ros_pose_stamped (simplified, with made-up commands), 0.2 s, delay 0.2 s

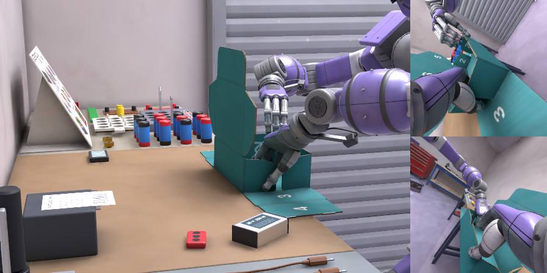R 452 -80 905, 13 42 -90, 26 86 44, 51, tips 16 13 125, 21 79 125, 4 80 125, -12 80 122. L 546 98 840, 49 0 -87, -3 100 -2, 0, tips 14 -35 125, 23 -46 124, 4 -49 124, -13 -50 121. Base. Camera 945 1241 1197, -22 -95 -21, -97 23 -1
right_pose: {position: {x: 0.4520, y: -0.0795, z: 0.9049}, orientation: {x: 0.142, y: 0.964, z: 0.223, w: 0.033}}
right_gripper: {position: 0.0510}
right_thumb: {thumb_x: 0.0155, thumb_y: 0.0135, thumb_z: 0.1250}
right_index: {index_x: 0.0208, index_y: 0.0794, index_z: 0.1253}
right_middle: {middle_x: 0.0041, middle_y: 0.0797, middle_z: 0.1251}
right_ring: {ring_x: -0.0124, ring_y: 0.0796, ring_z: 0.1217}
left_pose: {position: {x: 0.5462, y: 0.0977, z: 0.8404}, orientation: {x: -0.015, y: 0.967, z: -0.004, w: 0.255}}
left_gripper: {position: 0.0000}
left_thumb: {thumb_x: 0.0139, thumb_y: -0.0348, thumb_z: 0.1249}
left_index: {index_x: 0.0230, index_y: -0.0463, index_z: 0.1243}
left_middle: {middle_x: 0.0043, middle_y: -0.0490, middle_z: 0.1236}
left_ring: {ring_x: -0.0127, ring_y: -0.0503, ring_z: 0.1212}
base: {forward: 0.0000, left: 0.0000, turn_left: 0.000}

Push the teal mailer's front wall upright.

right_pose: {position: {x: 0.4537, y: -0.0789, z: 0.9039}, orientation: {x: 0.142, y: 0.964, z: 0.223, w: 0.032}}
right_gripper: {position: 0.0493}
right_thumb: {thumb_x: 0.0145, thumb_y: 0.0153, thumb_z: 0.1240}
right_ring: {ring_x: -0.0124, ring_y: 0.0795, ring_z: 0.1217}
left_pose: {position: {x: 0.5457, y: 0.1007, z: 0.8273}, orientation: {x: -0.011, y: 0.929, z: -0.001, w: 0.369}}
left_thumb: {thumb_x: 0.0176, thumb_y: -0.0589, thumb_z: 0.1159}
left_index: {index_x: 0.0201, index_y: -0.0375, index_z: 0.1199}
left_middle: {middle_x: 0.0040, middle_y: -0.0453, middle_z: 0.1223}
left_ring: {ring_x: -0.0118, ring_y: -0.0483, ring_z: 0.1204}
base: {forward: 0.0001, left: 0.0001, turn_left: 0.000}
